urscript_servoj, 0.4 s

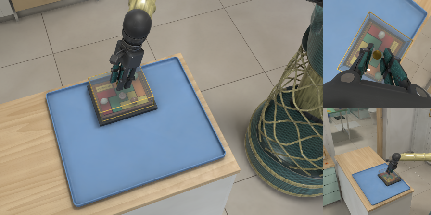R joints 121 82 61 110 80 76 48, 690 -573 925, 34 -10 -94, -32 -95 -1, 29. Torso joints 549. Camera 1276 27 2034, -44 -32 -84, -59 81 0
servoj([2.1170, 1.4322, 1.0648, 1.9189, 1.3952, 1.3253, 0.8313])
rq_move(189)
set_torso([0.549])

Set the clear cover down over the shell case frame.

servoj([2.1213, 1.4324, 1.0670, 1.9190, 1.3982, 1.3309, 0.8309])
rq_move(150)
